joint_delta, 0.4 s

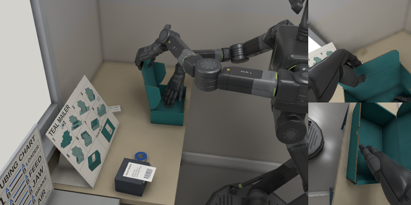R joints 35 37 -37 82 59 -80 -43, 466 -269 844, -12 -31 -94, 40 85 -33, 30, tips 55 104 75, 27 143 97, 4 155 100, -17 145 97, -39 121 87. L joints 88 -5 -84 54 54 -63 72, 626 -133 1093, 6 -27 -96, -100 -5 -5, 15, tips 15 -30 124, 21 -59 126, 4 -61 125, -12 -58 122, -27 -62 109. Torso joints 384. Base. Camera 346 1264 1901, 14 -80 -59, -98 -17 1

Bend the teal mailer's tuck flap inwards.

R517483466467461467520485t500500500i500500500m497469524r500500500l499501498 L500497500493502501496485t500492500i500508500m500508500r500508499l500508500 B500500500
